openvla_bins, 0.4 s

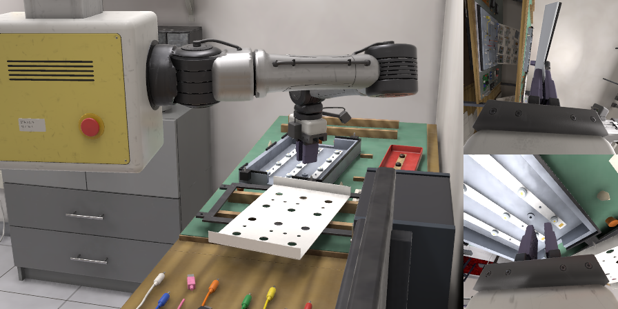R 188 5 1607, 1 95 32, 46 28 -85, 16. L -503 -86 1865, 99 -8 12, -4 -95 -31, 2. Base. Camera 586, -2 -95 -31

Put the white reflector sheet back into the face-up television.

126 132 92 128 184 146 43 128 128 128 128 128 128 0 128 128 128
